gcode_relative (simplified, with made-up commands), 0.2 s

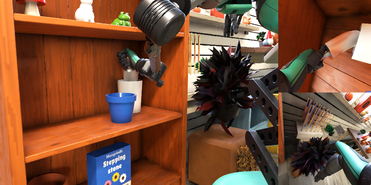R 505 77 769, 0 0 -100, 100 0 0, 96, tips 15 -12 123, 21 106 124, 4 106 125, -13 107 122, -28 104 102. L 437 587 628, 33 91 -26, -66 2 -75, 0, tips 63 -96 79, 22 -37 60, 5 -41 66, -12 -41 59, -29 -45 51. Camera -580 473 660, 99 1 -15, 1 -100 -1

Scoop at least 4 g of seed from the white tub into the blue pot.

T2 G91 G1 X12.2 Y-3.3 Z-0.6 A0.9 B7.9 C1.2 S0.0
